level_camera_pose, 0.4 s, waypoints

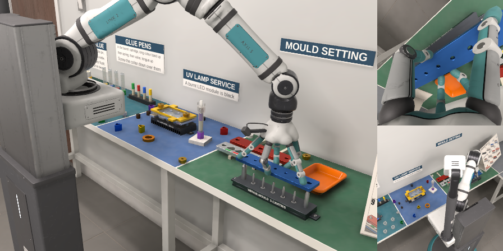R 260 530 999, -1 100 0, 72 1 69, 53, tips 0 -36 145, 106 -34 135, 17 29 145, -17 29 145, -110 -36 131. Base. Camera 633, 0 37 93, 100 -1 0
R565633500499600500572501569053t500500500i500500500m500500500r500500500l500500500 B500500500

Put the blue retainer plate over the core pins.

R565635500497600498572504570038t500531484i505498496m493476489r506475489
